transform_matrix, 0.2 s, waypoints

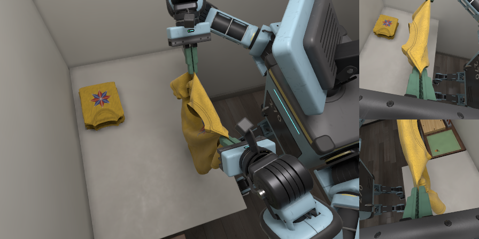R 434 -161 505, 0 67 -74, 100 -2 -1, 2. L 427 74 512, 1 -67 -74, -100 0 -1, 3. Base. Camera 646 233 1053, -21 -40 -89, -95 30 8
right matrix: 0.019 1.000 0.005 0.434 0.744 -0.018 0.668 -0.161 0.668 -0.009 -0.744 0.505; gripper: 0.002
left matrix: -0.002 -1.000 0.007 0.427 -0.745 -0.003 -0.667 0.074 0.667 -0.007 -0.745 0.512; gripper: 0.003
base: 0.000 0.000 0.000

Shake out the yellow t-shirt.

right matrix: 0.021 1.000 0.016 0.415 0.737 -0.026 0.675 -0.162 0.675 -0.002 -0.737 0.510; gripper: 0.000
left matrix: 0.004 -1.000 0.013 0.408 -0.745 -0.012 -0.667 0.073 0.667 -0.007 -0.745 0.517; gripper: 0.005
